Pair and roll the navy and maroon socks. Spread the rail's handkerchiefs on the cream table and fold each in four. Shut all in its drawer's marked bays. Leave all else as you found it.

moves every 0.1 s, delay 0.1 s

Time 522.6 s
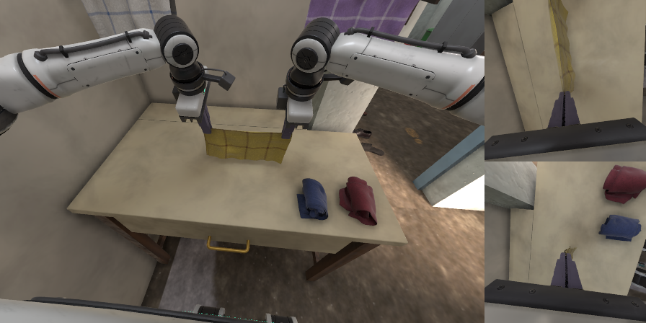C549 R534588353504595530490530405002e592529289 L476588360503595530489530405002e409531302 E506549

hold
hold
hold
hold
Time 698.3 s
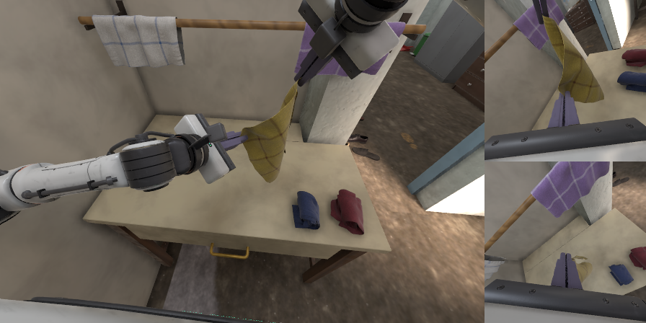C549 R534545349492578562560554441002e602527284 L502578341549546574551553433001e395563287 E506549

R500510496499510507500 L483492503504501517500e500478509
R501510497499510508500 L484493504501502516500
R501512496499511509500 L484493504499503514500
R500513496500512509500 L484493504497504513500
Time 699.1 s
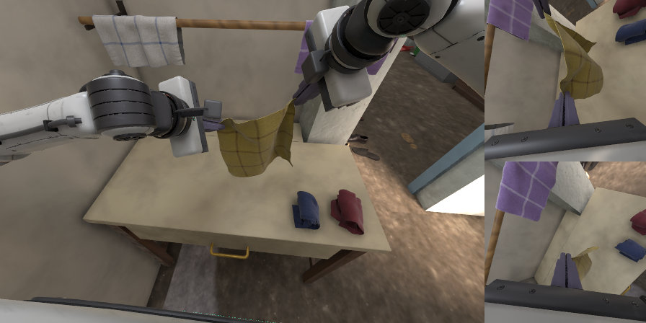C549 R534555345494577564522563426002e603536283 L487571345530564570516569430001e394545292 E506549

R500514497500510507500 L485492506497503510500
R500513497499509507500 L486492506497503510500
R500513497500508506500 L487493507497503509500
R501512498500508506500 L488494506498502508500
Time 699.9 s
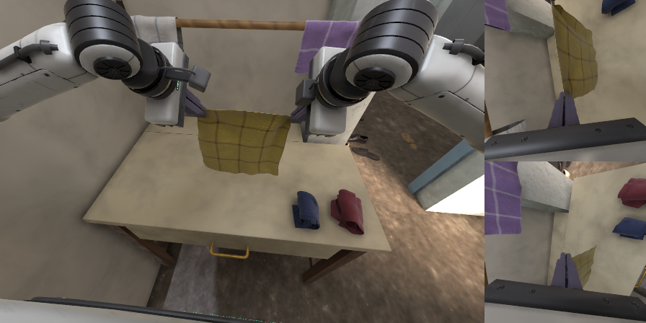C549 R534566343497576565492565424002e604544282 L476566350517576563492564424001e394536293 E506549

hold
hold
hold
hold
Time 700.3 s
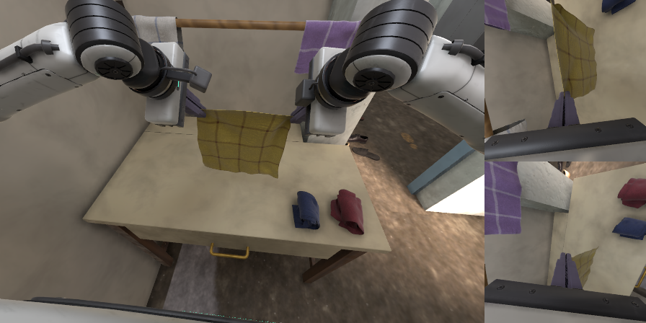C549 R534566343497576565492564424002e604544282 L476566350517576563492565424001e394536293 E506549

hold
hold
hold
hold
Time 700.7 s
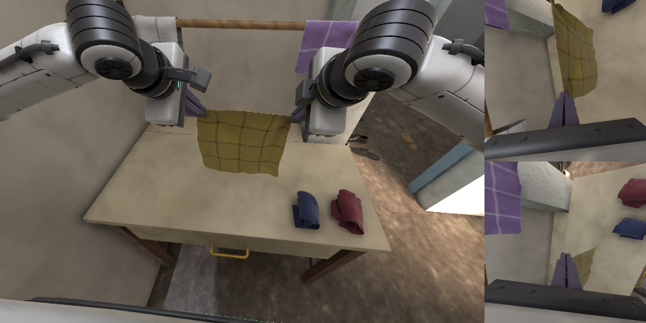C549 R534566343497576565492564424002e604544282 L476566350517576563492565424001e394536293 E506549

hold
hold
R502500508 L500500507500501500500
R503501515501501500500 L501500515501501500500
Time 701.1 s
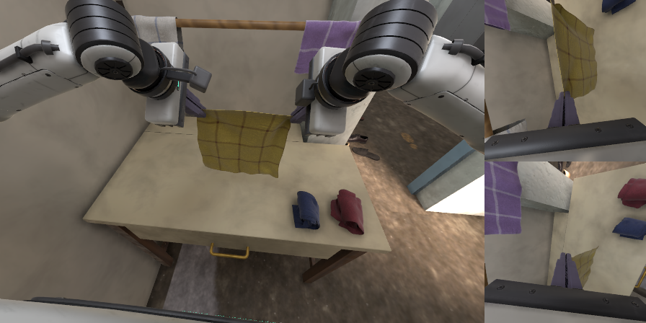C549 R534566344497576565492564424002e604544282 L476566350517576563492565424001e394536293 E506549

R503501518 L502501519
R502502519501500500500 L501502520501500500500
R503502521502500500500 L502502521502500499500
R503503523 L502503522
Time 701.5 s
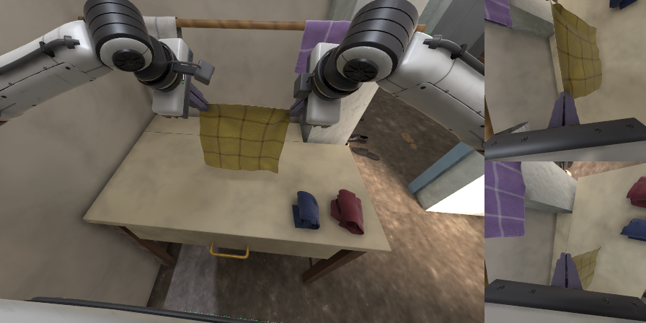C549 R535566352497575566492565425002e603544283 L477566358518575564492566425001e396537294 E506549

R503504524 L502505525
R504507526501500500500 L502507527501500500500
R504511529 L503511529
R504514530 L503514530e510503506
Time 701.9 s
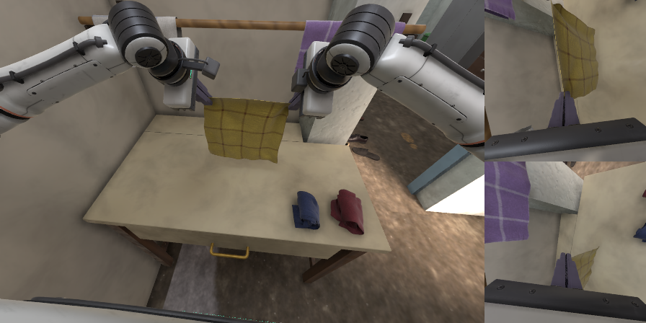C549 R537569363497574567492566426002e601545284 L478569370518574565492567426001e399539297 E506549

R504517528 L502517528
R503520523 L502519523
R502523514 L501523514500500500500
R501526505500500500500 L500526505
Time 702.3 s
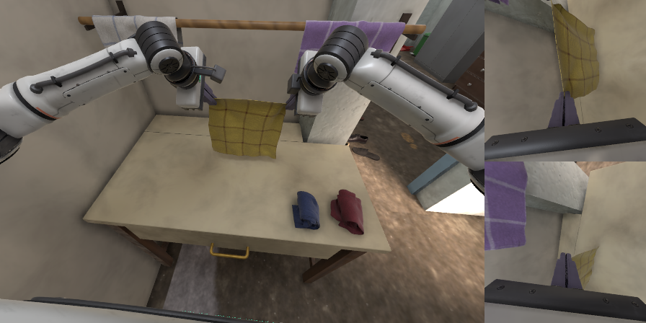C549 R538577374497574567492566426002e598548285 L479577381518574565492567426001e404541299 E506549

R501531499499500500500 L500531498499500501500
R501535495498501500500e503512495 L499535494498500501500
R500535493498501501500 L499535493498500500500
R499533490497500501500 L498534491497500500500
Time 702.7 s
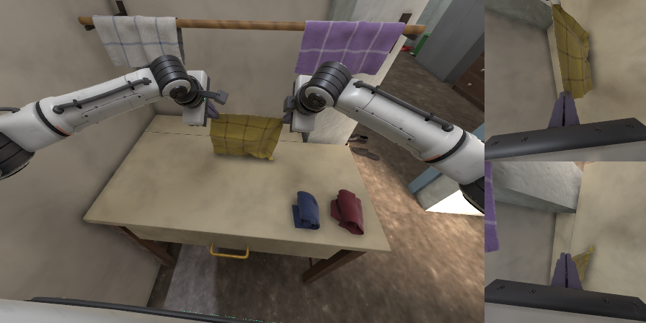C549 R538591373497576565491565424002e598553284 L479591380518575563492565425001e404547298 E506549

R499532485497500500500 L498532486497501500500
R498530482497500500500 L498530482497500500500
R498529478497500500500 L497529478497500501500
R498528475497500500500 L497528475497500501500
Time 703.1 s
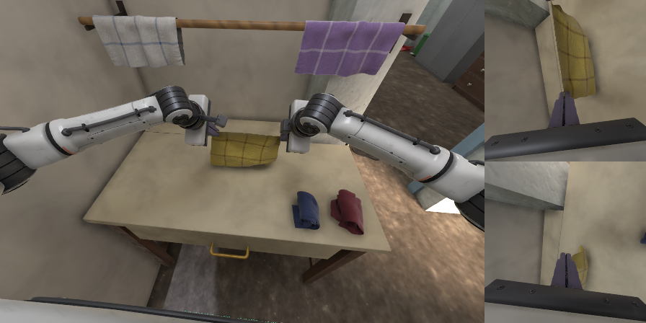C549 R537605366497578562491562422002e599560281 L479605373518578560492562422001e402553296 E506549

R498527474497500501500 L497526474497500500500
R497525475497500501500 L497525474497500500500
R498524475497500500500 L497525475e492506492
R498524475 L497524475498500501500
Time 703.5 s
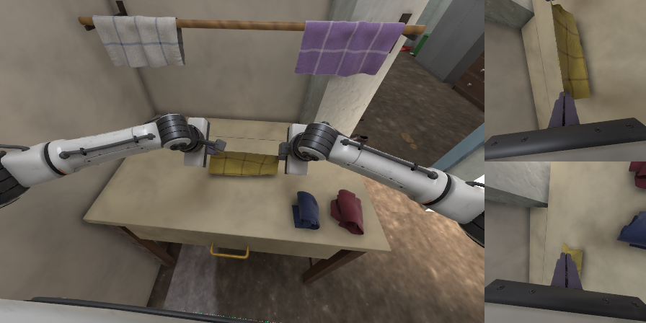C549 R536616355496581559491558419002e602566276 L478616362517580557491559420001e398558292 E506549

R497523475498500500500 L497522474498500501500
R497521474 L497521474498500500500
R497519474498500500500 L497520474498500500500
R498518474498500500500 L497518474498500500500
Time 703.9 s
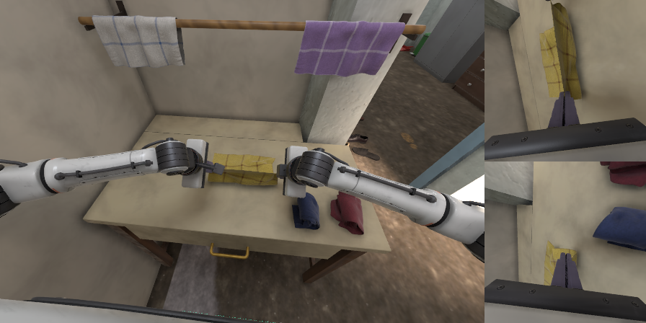C549 R535626344496582557491557418002e604571272 L476626350517582555491557418001e395561288 E506549

R498517474498500500500 L497516475498500500500
R497515475498501500500e504506493 L497515476497500501500
R497513476498501500500 L497514476
R498512477497500500500 L497512476498500500500
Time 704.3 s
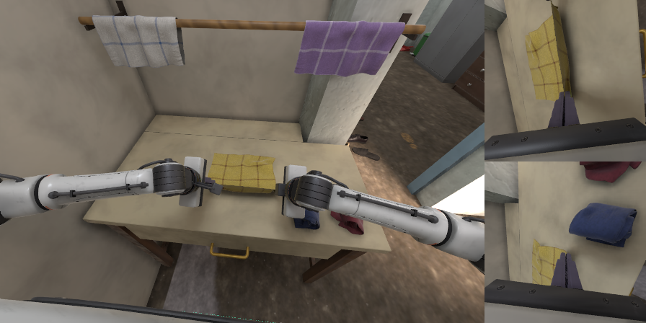C549 R533633333496583555490554417002e606574268 L475633339516584552491554416001e393565284 E506549

R498511477 L497510477498501500500
R498509478498500501500 L497509478498500500500
R498508479498500501500 L498509479498500500500
R498507481498500500500 L498507481498500501500
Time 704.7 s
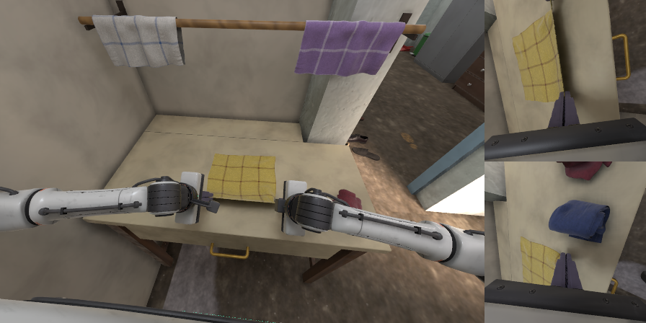C549 R532637323495585552490552415002e607577264 L474637329517585550491552415001e390567280 E506549

R498506482 L498506482
R498505484498500500500 L498505485499500500500
R499503491 L499503491
hold
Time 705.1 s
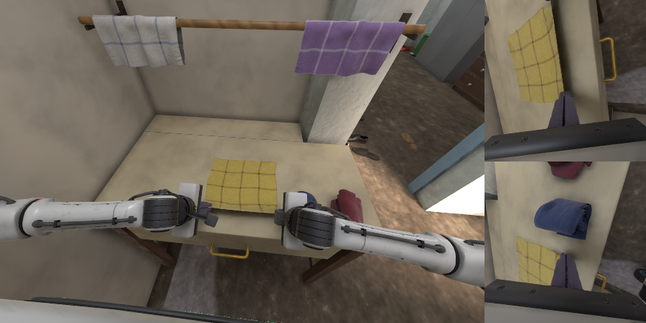C549 R531640315495586550490550414002e607579262 L473640322516586549491550414001e389569278 E506549

L500500500
hold
R500500499
R500500497 L499500497
R500501494 L499500494
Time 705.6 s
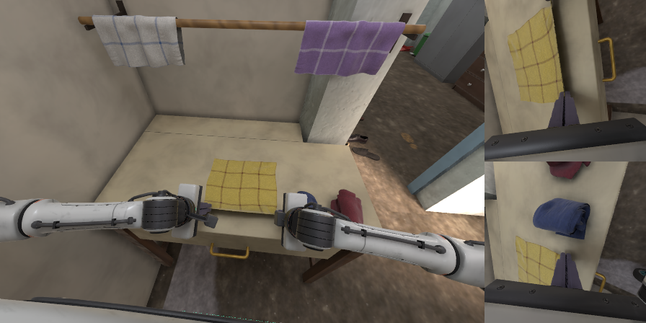C549 R531640315495586550490550414002e607579261 L473640322516586549490550414001e389569278 E506549

R500501491 L499501491
R499501490 L498501490499500501500
R499501491501500500500 L498500491
R499501492 L499500493
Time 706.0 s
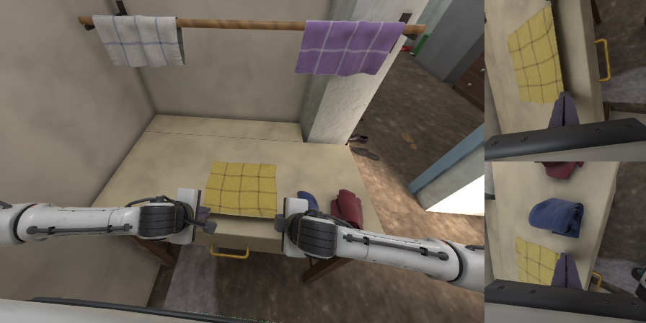C549 R531640311495586551490550414002e607580260 L472640318516586548490550414001e388569277 E506549

L499501496
R501500499
hold
hold
R500500500500500499510 L499499499500500500510e499496502
